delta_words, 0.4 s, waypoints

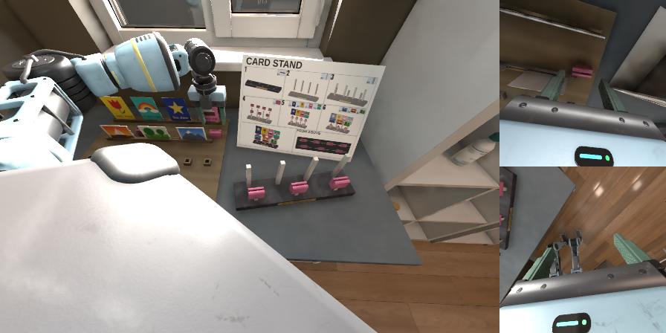R 362 194 -49, 0 100 1, 78 1 -62, 110. L -133 396 497, 0 100 0, 100 0 -5, 64. Base. Head 38 54. Camera 481, 0 81 59, 100 0 0

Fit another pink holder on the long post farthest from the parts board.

R right 0 L down 51 near 4 tipaway 1 ccw 3 B500500500
